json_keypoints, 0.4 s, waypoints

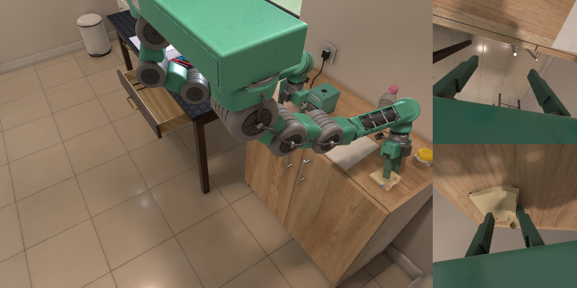R 563 -392 819, -25 -37 -90, 96 0 -26, 44. L 403 0 908, 0 0 -100, 0 -100 0, 104. Base. Camera -309 -656 1752, 33 59 -74, 85 -52 -4
{"right": {"points": [592.7, -347.2, 926.8, 532.3, -391.5, 827.7, 594.2, -391.7, 810.8]}, "left": {"points": [402.7, 0.0, 1028.2, 402.7, -62.0, 908.2, 402.7, 62.0, 908.1]}, "base": [0.0, 0.0, 0.000]}

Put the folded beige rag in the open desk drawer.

{"right": {"points": [601.1, -360.2, 953.0, 540.7, -380.3, 846.4, 600.2, -402.3, 836.2]}, "left": {"points": [403.0, -0.1, 1028.6, 403.0, -62.1, 908.6, 403.0, 61.9, 908.6]}, "base": [-0.1, -0.6, 0.000]}
